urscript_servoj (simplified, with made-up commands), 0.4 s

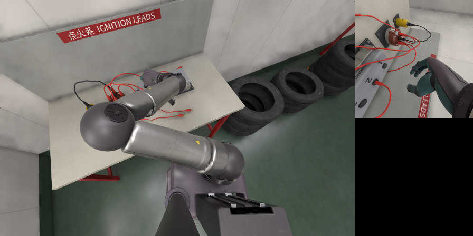R joints -81 56 -70 122 -39 -67 -5, 519 286 276, 84 12 -53, -14 99 1, 29, tips 15 25 125, 24 69 125, 6 69 126, -10 40 66, -22 39 60. Torso joints 823. Base. Camera 4 154 837, 43 -1 -90, -2 -100 0
servoj([-1.4118, 0.9774, -1.2277, 2.1216, -0.6791, -1.1774, -0.0925])
rq_move(179)
set_thumb([0.015, 0.025, 0.125])
set_index([0.024, 0.069, 0.125])
set_middle([0.006, 0.069, 0.126])
set_ring([-0.010, 0.040, 0.066])
set_little([-0.022, 0.039, 0.060])
set_torso([0.823])
set_base([0.000, 0.000, 0.0000])

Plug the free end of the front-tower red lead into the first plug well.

servoj([-1.4169, 0.9775, -1.2280, 2.1220, -0.6772, -1.1730, -0.0923])
rq_move(178)
set_thumb([0.014, 0.025, 0.125])
set_little([-0.021, 0.039, 0.060])
set_base([0.058, -0.079, -0.0008])
